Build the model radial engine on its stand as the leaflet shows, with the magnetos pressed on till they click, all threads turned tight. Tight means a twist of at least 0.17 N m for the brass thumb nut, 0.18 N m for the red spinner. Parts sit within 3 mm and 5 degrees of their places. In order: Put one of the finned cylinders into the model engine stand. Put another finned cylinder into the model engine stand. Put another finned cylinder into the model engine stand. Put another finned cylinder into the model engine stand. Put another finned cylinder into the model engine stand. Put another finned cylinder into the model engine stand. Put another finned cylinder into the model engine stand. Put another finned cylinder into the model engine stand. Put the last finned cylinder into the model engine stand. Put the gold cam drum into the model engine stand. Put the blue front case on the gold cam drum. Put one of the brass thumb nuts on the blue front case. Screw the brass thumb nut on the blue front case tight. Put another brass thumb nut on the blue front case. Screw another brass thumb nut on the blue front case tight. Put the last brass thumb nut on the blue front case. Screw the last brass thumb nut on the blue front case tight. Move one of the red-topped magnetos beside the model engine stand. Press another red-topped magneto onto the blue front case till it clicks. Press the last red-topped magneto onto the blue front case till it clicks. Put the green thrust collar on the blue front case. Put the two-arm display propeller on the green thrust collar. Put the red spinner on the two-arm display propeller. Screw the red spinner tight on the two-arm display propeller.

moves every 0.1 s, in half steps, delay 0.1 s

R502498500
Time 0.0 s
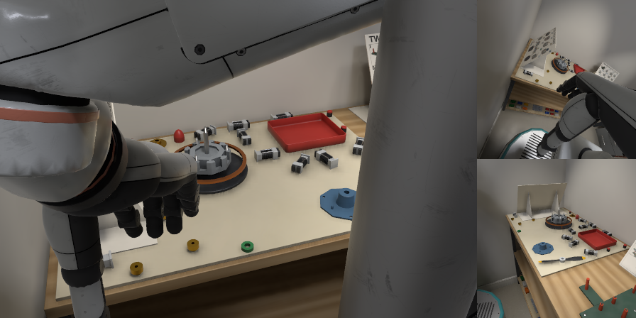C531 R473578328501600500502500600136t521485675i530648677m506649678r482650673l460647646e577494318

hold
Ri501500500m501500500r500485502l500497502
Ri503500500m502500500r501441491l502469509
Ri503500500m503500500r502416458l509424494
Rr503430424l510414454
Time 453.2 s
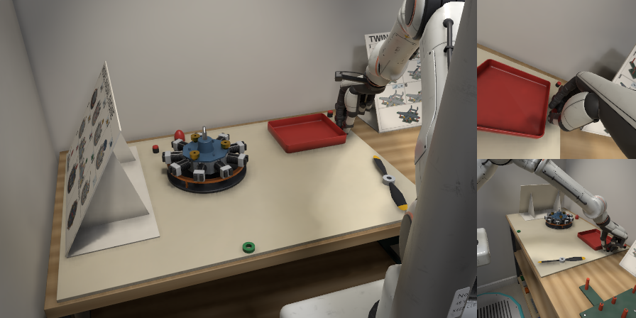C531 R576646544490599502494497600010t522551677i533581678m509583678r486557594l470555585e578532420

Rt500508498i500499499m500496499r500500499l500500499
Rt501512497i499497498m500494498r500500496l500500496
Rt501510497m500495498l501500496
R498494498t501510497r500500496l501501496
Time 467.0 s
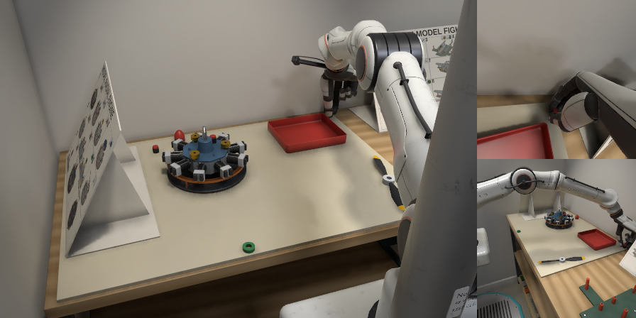C531 R570646572501600502533497594008t521553676i534580678m509584678r486557591l470556583e567559437

R496452494t500508498i499496498m500495498r500500496l501501496
R483436479502502500500t500509497i499495498m500494497r500500496
R464438460500506500500r500501496l501501497
R443452439498508500500t500510497r500501496l500501497
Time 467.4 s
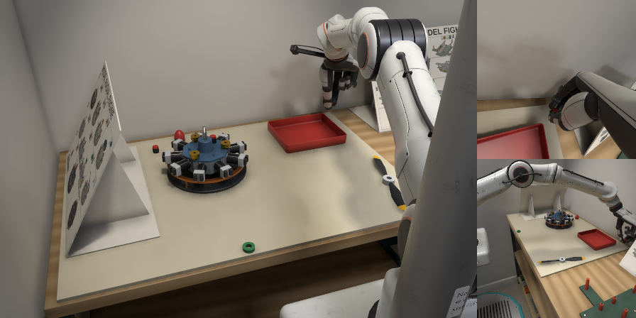C531 R567636569501600503534497594007t521553677i534580677m509584678r486557586l470557578e566553434

R426468422498510500500t500512497m499494498r500501496l500501497
R418478412498512500500t501512496i499495498r500501496l500501497
R414482410498514500500m499493497l500501497
R414486410498514498500t500512496m500493497r499502498
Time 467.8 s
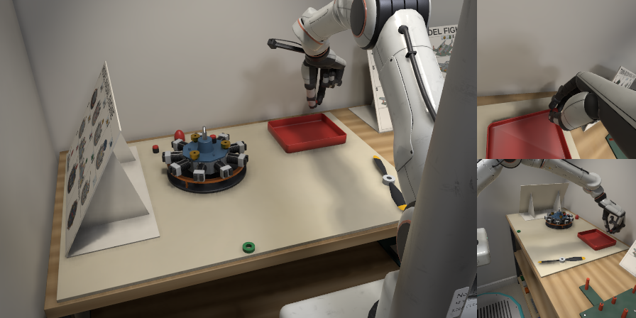C531 R551629553501600503542496591007t522554677i534580677m508584678r486558582l469558574e559535423

R416490412496512498500r499502498l500501498
R416488412496512500500
R416488410496512500500
R416488410496512500500
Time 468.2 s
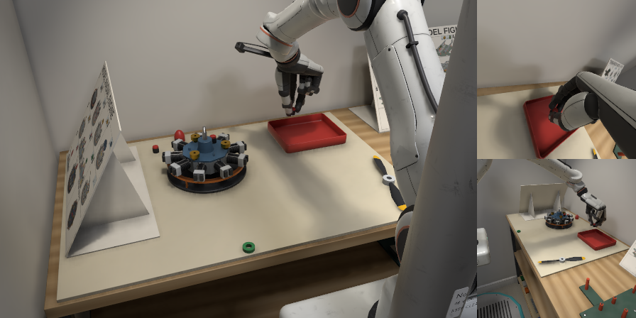C531 R533627534502600504551496586007t521554676i534580677m509584678r486560580l469559572e551525411

R416488410496512500500
R416486412498512500500
R416488412498512500500
R414488410496512500500
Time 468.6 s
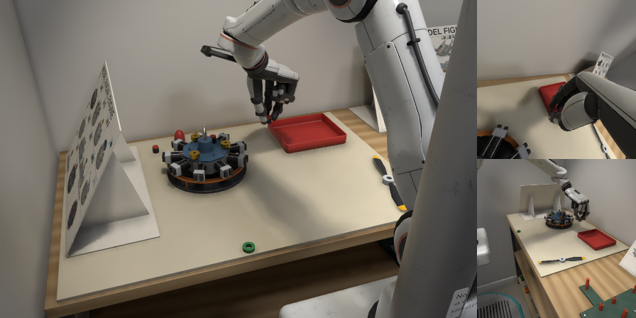C531 R514624515503600504558495581007t521554676i534580677m509584678r486560580l469559572e544519401

R416488412496512502500
R420488414496512502500
R424490418496512500500
R429492425496510500500
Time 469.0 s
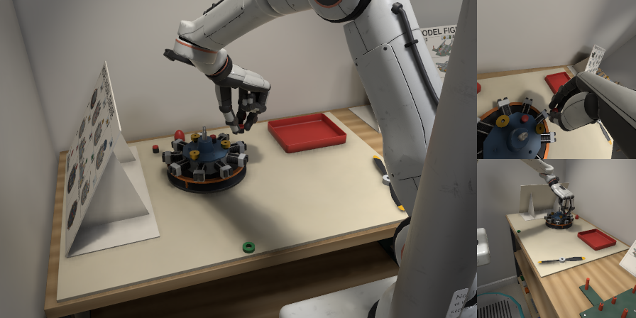C531 R496621496503600503566495575007t521554676i534580677m509584678r486560580l469559572e538517393

R439496433496508500500
R454506450498508502500
R464516460498506502500t499512496i499496499r500501499
R481524477
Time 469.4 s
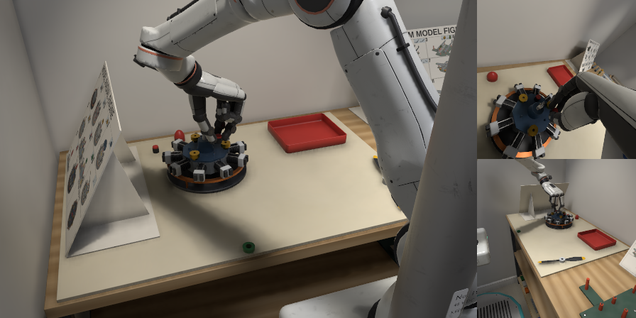C531 R484621483504600503570495571007t521554676i534580677m509584678r486560580l469559572e532517389

R492524490
R502516496
hold
hold
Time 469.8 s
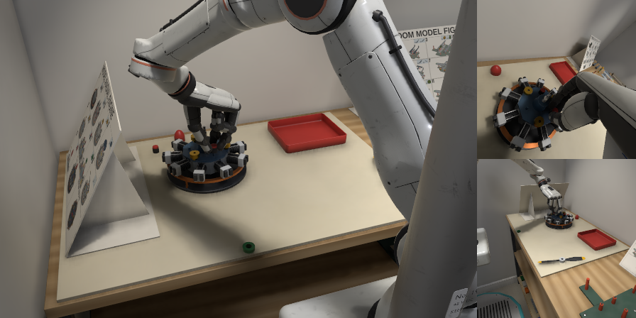C531 R482626481504600502571496570007t521554676i534580678m509584678r486561579l469559572e529519389

R502496500
hold
R498500502
R496502504
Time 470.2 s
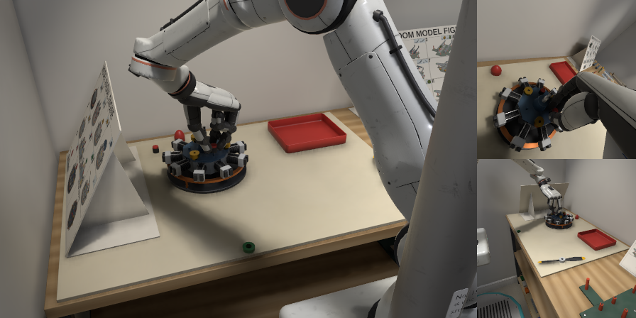C531 R482626481504600502571496571007t521554676i534580678m509584678r486561579l469559572e530519389

R498504502
R500506500i500497499m500492497
R500508500
R500508500
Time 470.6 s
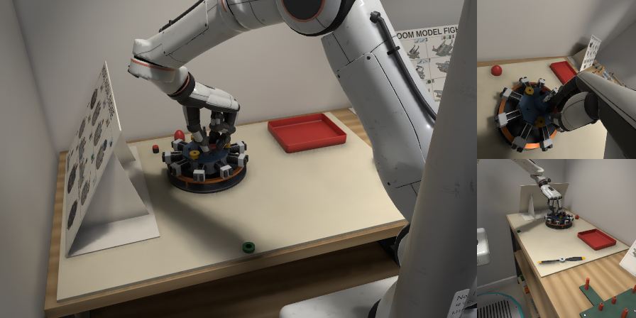C531 R481626482504600502571496570007t521554676i533580677m509584678r486561579l469559572e529520390

R500508502
R498510502
hold
hold
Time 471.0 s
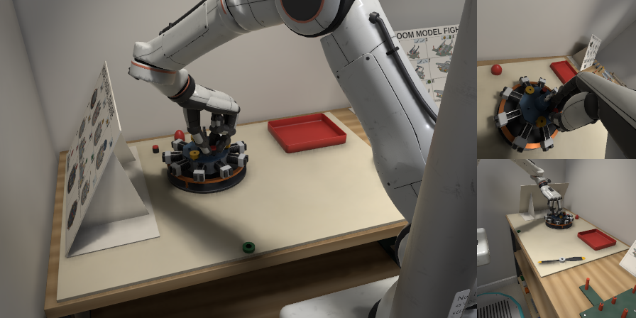C531 R481627482504600502571496570006t521554676i533579677m509584678r486561579l469559572e528520390

R498502502
R498498502i500499500
R498494502
R500490502
hold
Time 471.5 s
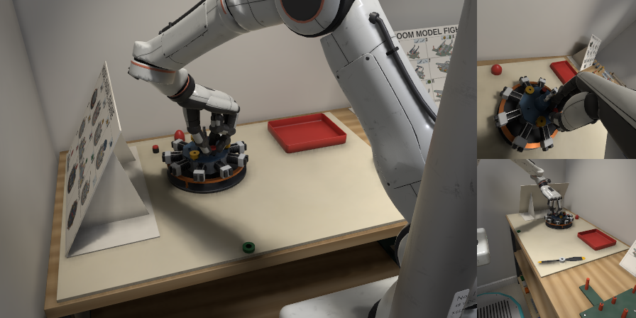C531 R481627481504600502571496570007t521554676i533580678m509584678r486561579l469559572e528520390

hold
hold
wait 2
R500496500
R500498500
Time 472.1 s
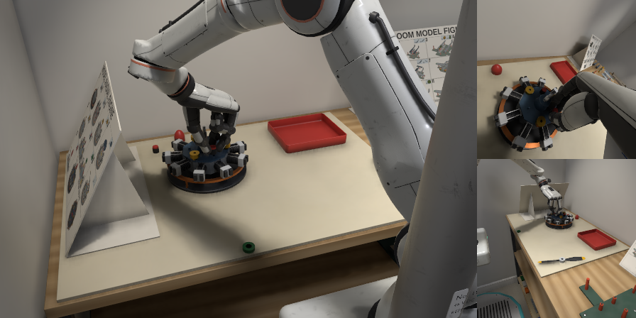C531 R481627481504600501571496570007t521554676i533580678m509584678r486561579l469559572e529520390

R500502502
R502504502
R500506502
R500506500
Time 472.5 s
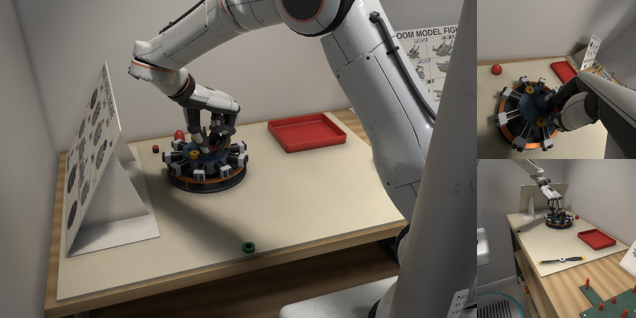C531 R481627481504600502571496570007t521554676i533579678m509584678r486561579l469559572e529520390

R500506500
hold
hold
R500502502
R500498502
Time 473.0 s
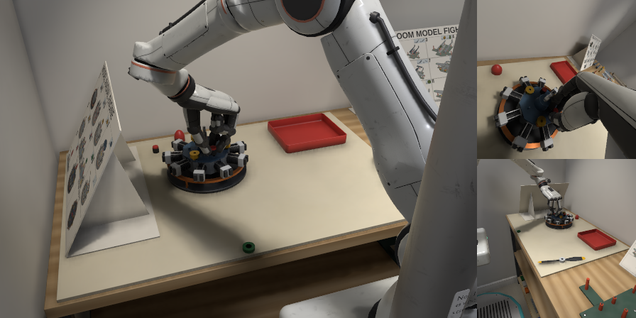C531 R481627481504600502571496570007t521554676i533579678m509584678r486561579l469559572e529520390

R500494500
R500492500
R500492502
hold
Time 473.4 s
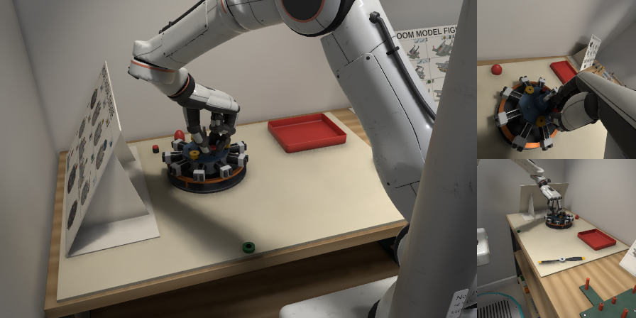C531 R481627481504600502571496570007t521554676i534580678m509584678r486561579l469559572e529520390

Ri500497499m499491496
hold
hold
hold
